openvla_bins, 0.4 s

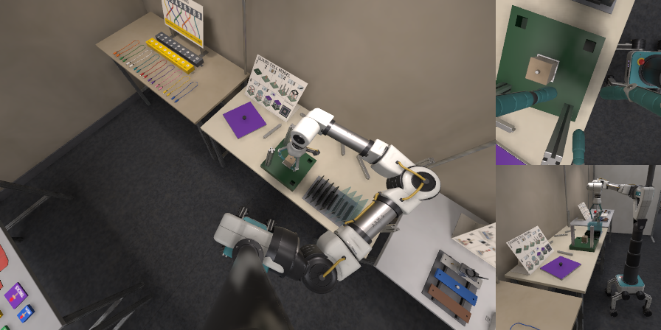R 218 -22 908, 6 33 94, -78 60 -16, 59, tips 0 -36 200, 31 18 200, -31 18 200. Base. Head 24 69. Camera 1993, 0 -36 -93

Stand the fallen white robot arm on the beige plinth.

128 128 128 128 128 128 86 128 128 128 128 128 128 128 128 128 116 131 125 128 128
